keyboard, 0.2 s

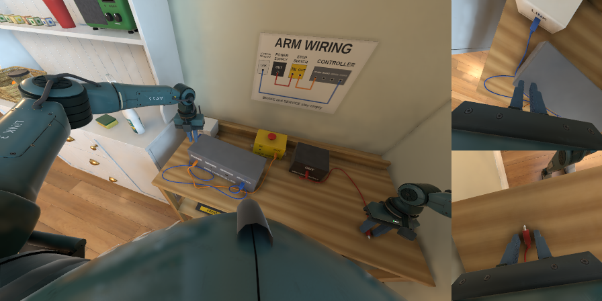R 516 593 144, -7 98 -19, -94 -1 33, 30. L -144 466 484, 0 100 -1, 100 0 -8, 13. Base. Camera 611, 0 75 66, 100 0 0

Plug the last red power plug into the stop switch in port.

R> f2
